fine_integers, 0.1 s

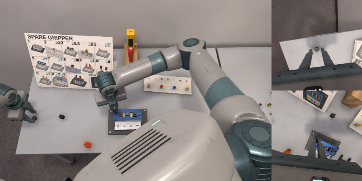R 464 6 91, 0 -4 -100, -4 -100 4, 7. L 570 408 36, 0 0 -100, 96 -29 0, 39. Base. Camera 72 36 1053, 42 -15 -90, -31 -95 1
46377,593,9078,31055,-551,-24,736,56976,40805,3560,-25262,-18673,21,3944,0,0,0

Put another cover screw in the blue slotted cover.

46393,548,8386,31059,-556,-22,44,56974,40793,3570,-25262,-18670,18,3944,-7,-2,-2
